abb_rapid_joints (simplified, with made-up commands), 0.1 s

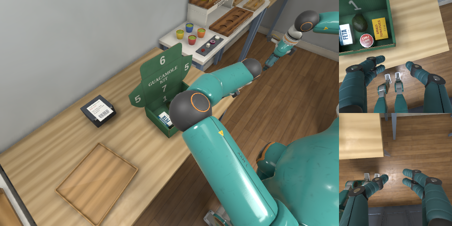R joints 71 113 -51 117 -75 76 -70, 404 -436 1001, 16 0 -99, 12 -99 2, 30, tips 0 -24 145, 12 24 146, -12 23 146. L joints 126 24 -89 95 -90 74 -4, 449 -117 970, 31 -5 -95, -21 -98 -1, 45, tips 0 31 146, 12 -30 147, -12 -31 147. Torso joints 443. Base. Camera 240 357 1564, 42 -37 -83, -67 -74 -1
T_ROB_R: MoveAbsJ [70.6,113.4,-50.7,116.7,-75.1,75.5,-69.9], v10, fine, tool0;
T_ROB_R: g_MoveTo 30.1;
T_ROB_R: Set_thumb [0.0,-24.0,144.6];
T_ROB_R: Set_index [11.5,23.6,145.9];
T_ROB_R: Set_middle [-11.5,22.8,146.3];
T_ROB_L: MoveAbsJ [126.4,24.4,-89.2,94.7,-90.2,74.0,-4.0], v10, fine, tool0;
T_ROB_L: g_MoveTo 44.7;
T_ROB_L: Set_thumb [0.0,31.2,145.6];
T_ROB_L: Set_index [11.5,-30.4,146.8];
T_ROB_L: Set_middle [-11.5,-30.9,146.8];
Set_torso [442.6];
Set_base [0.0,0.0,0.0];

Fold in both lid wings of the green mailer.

T_ROB_R: MoveAbsJ [75.7,98.9,-45.2,112.5,-79.7,89.2,-69.0], v600, fine, tool0;
T_ROB_R: g_MoveTo 27.8;
T_ROB_R: Set_thumb [0.0,-24.0,145.6];
T_ROB_R: Set_index [11.5,22.6,146.9];
T_ROB_R: Set_middle [-11.5,22.8,147.3];
T_ROB_L: MoveAbsJ [124.5,34.3,-87.7,98.0,-86.3,75.5,-17.4], v400, fine, tool0;
T_ROB_L: g_MoveTo 35.8;
T_ROB_L: Set_thumb [0.0,28.2,144.6];
T_ROB_L: Set_index [11.5,-27.5,145.8];
T_ROB_L: Set_middle [-11.5,-28.9,145.8];
